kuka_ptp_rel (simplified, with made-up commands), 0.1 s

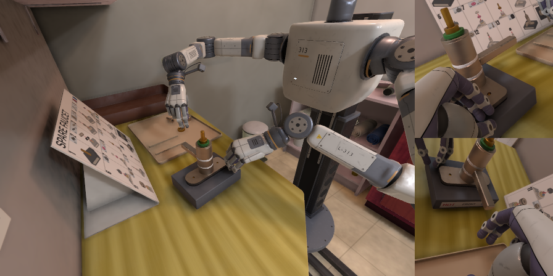R joints 90 61 -92 102 106 -55 -21, 534 -217 977, -8 3 -100, 54 84 -1, 51, tips 15 14 124, 24 80 126, 6 80 126, -10 41 66, -21 39 59. L joints 37 39 -58 127 20 -61 68, 482 20 912, 15 -43 -89, -94 21 -26, 5, tips 15 -37 124, 21 -57 125, 4 -57 126, -12 -57 121, -28 -59 109. Torso joints 684. Base. Camera 781 407 1314, -40 -74 -54, -86 51 -6

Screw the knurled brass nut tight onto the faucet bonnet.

R: PTP_REL {A1 -1.40, A2 2.70, A3 0.03, A4 0.15, A5 -0.19, A6 0.94, A7 -2.11}
R: GRIP(45.8)
R: SET_index({index_x 0.0, index_y -3.9, index_z 0.1})
R: SET_middle({middle_x 0.0, middle_y -4.7, middle_z 0.0})
R: SET_ring({ring_x -1.0, ring_y 0.0, ring_z 1.0})
L: PTP_REL {A1 -0.05, A2 0.05, A3 0.00, A4 -0.03, A5 -0.02, A6 0.11, A7 0.00}
L: GRIP(4.8)
